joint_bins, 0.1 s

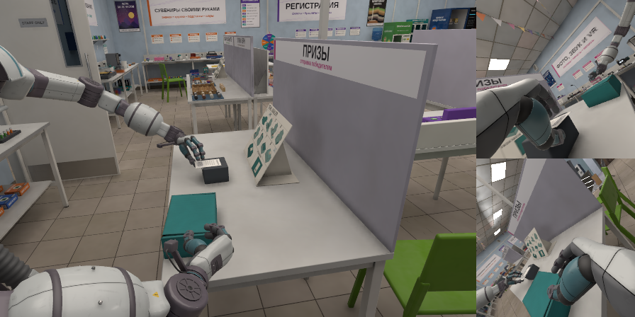R joints 82 62 -92 86 1 42 148, 683 -224 922, -29 94 -19, 96 28 -10, 28, tips 22 34 153, 30 83 155, 6 83 154. L joints 71 67 -82 75 12 57 53, 695 399 866, 37 -66 -65, -33 56 -76, 39, tips 22 -28 153, 30 -87 154, 6 -88 154. Torso joints 494. Base. Camera 690 -870 1400, 14 91 -39, 99 -17 -3

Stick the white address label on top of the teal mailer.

128 128 128 128 128 128 128 59 128 128 128 128 128 128 128 128 128 128 128 128 128 128 128 128 68 128 128 128 128 128 128 128 128 128 128 128 128 128
